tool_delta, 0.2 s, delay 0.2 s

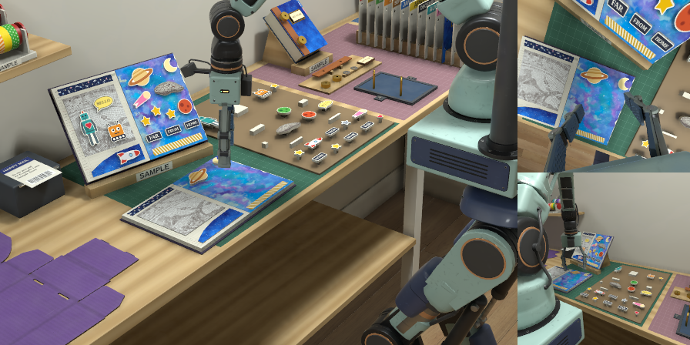R -105 839 1603, -7 100 0, 4 0 100, 89. Base. Camera 917, -2 49 87, 100 4 0

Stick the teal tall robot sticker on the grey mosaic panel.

R495590499503504466500 B500500500
